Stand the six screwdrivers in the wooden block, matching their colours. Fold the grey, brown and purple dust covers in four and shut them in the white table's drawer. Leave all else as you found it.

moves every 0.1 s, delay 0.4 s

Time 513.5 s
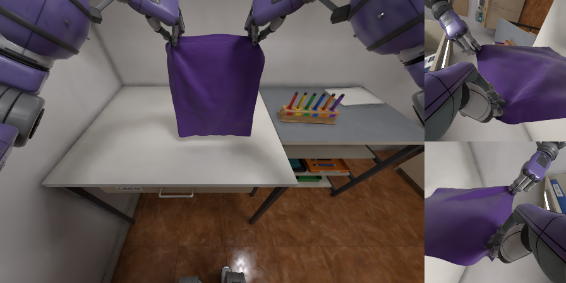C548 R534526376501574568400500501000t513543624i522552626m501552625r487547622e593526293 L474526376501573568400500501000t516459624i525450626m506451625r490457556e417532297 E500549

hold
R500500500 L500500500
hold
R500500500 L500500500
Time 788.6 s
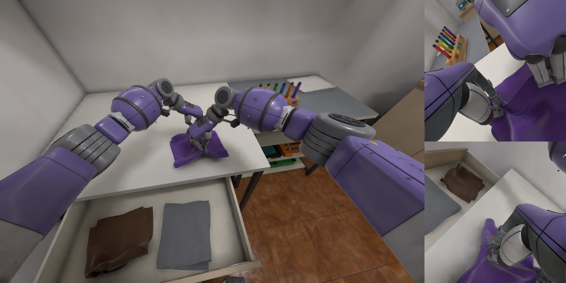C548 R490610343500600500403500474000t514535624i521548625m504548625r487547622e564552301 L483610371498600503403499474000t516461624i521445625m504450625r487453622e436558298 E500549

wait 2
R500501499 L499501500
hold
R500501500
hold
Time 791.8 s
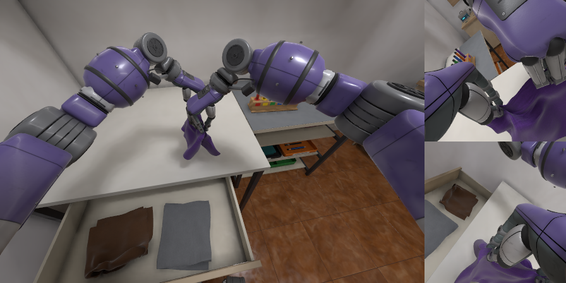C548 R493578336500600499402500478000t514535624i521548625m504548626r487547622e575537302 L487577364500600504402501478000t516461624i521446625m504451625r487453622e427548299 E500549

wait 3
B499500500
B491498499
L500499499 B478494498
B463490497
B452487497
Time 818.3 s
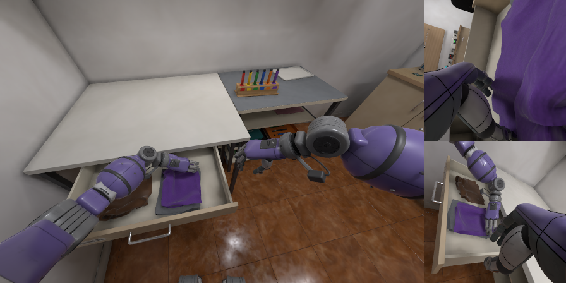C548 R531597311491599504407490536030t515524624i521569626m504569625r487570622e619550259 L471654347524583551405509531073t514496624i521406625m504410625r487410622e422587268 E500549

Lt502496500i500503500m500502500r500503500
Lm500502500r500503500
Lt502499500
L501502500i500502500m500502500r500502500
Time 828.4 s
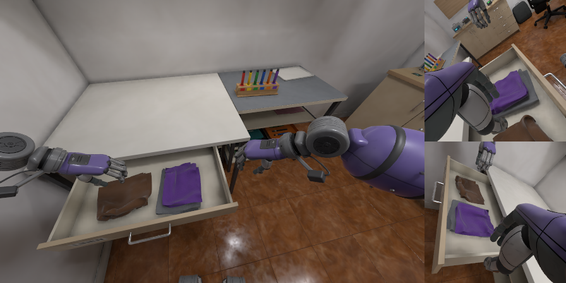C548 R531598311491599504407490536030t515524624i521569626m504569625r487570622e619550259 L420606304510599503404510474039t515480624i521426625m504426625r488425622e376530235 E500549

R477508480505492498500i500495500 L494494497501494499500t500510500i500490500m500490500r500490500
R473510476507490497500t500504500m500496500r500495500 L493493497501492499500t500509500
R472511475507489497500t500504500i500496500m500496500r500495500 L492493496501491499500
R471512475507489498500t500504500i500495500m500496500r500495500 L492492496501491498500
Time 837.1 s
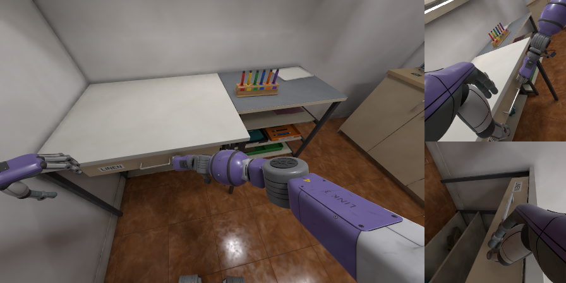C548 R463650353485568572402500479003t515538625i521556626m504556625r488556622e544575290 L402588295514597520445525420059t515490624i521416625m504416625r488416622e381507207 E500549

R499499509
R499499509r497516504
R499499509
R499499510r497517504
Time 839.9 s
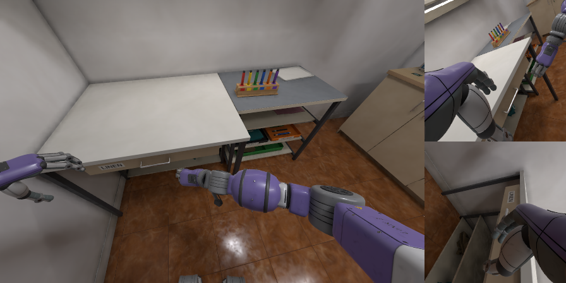C548 R479642326488578562401490494055t515512625i521582626m504582626r488582622e577585273 L402588295514597520445525420079t515501624i521406626m504406625r487405622e381507206 E500549

R534481500490510508500m500501500
R533482500490510508500
R534482500490510507500
R534481500490510507500
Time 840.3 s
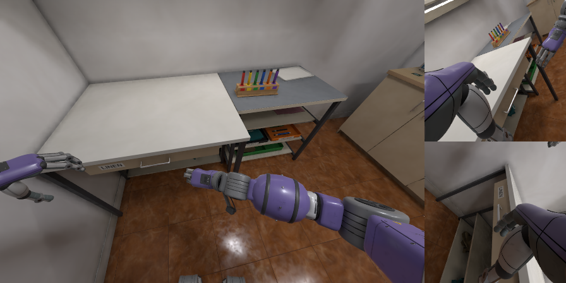C548 R493634322488585552402480510080t514499625i521594626m504594626r488595622e591581267 L402588295514597520445525420079t515501624i521406626m504406625r487405622e381507206 E500549

R534481500490510508500
R534482500490510508500
R536481500490510508500
R535481500490509507500
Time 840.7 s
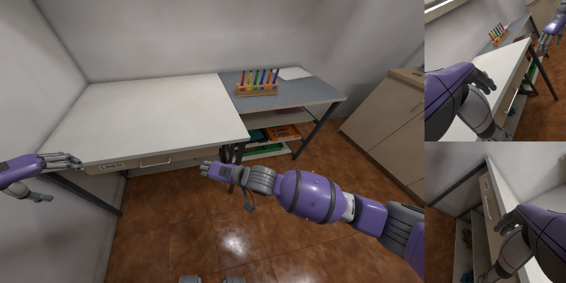C548 R508626321485590540408472528080t514499625i521594626m504594626r488595622e604574261 L402588295514597520445525420079t515501624i521406626m504406625r487405622e381507206 E500549

R530484500491508506500
R526487500493508506500
R520490500494506505500
R514492500496504503500
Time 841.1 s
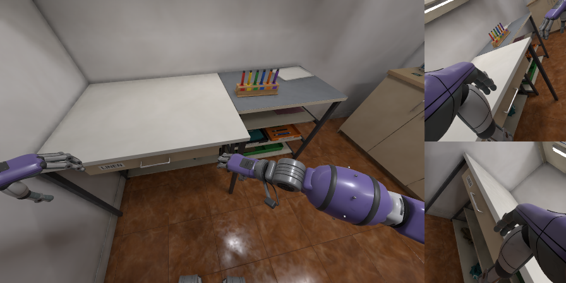C548 R523618320479593529418467546080t515499625i521594626m504594626r488595622e615562256 L402588295514597520445525420079t515501624i521406626m504406625r487405622e381507206 E500549

R508495501
R503499500499501500500
hold
R499501500500500500500
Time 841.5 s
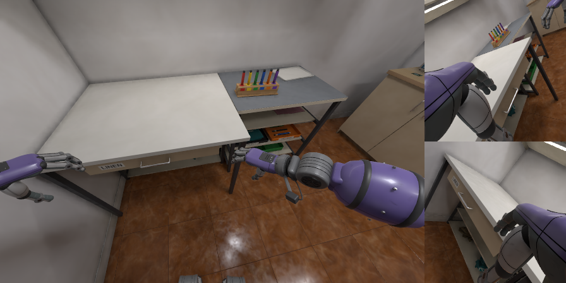C548 R533613320474594521426466558080t515499625i521594626m504594626r488595622e620554252 L402588295514597520445525420079t515501624i521406626m504406625r487405622e381507206 E500549

hold
R500500500
hold
hold
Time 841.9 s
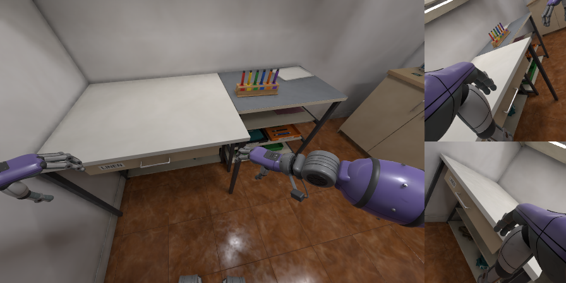C548 R534612320474594521427467559080t515499625i521594626m504594626r488595622e620554251 L402588295514597520445525420079t515501624i521406626m504406625r487405622e381507206 E500549

hold
hold
hold
hold
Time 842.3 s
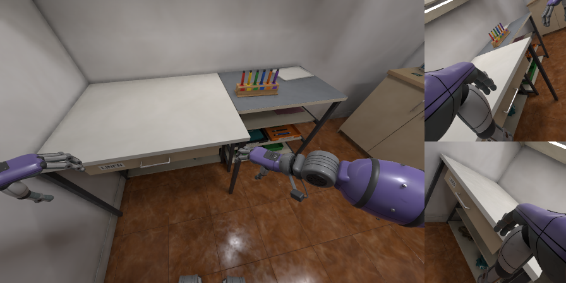C548 R534612320474594521427467559080t515499625i521594626m504594626r488595622e620554251 L402588295514597520445525420079t515501624i521406626m504406625r487405622e381507206 E500549

hold
hold
hold
hold
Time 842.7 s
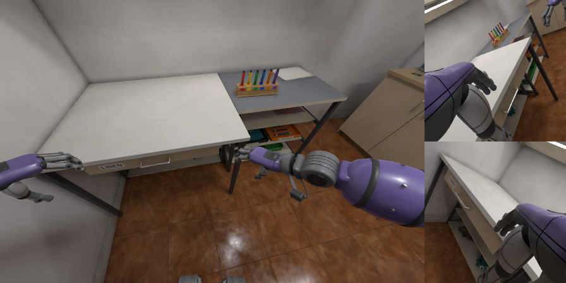C548 R534612320474594521427467559080t515499625i521594626m504594626r488595622e620554251 L402588295514597520445525420079t515501624i521406626m504406625r487405622e381507206 E500549

done
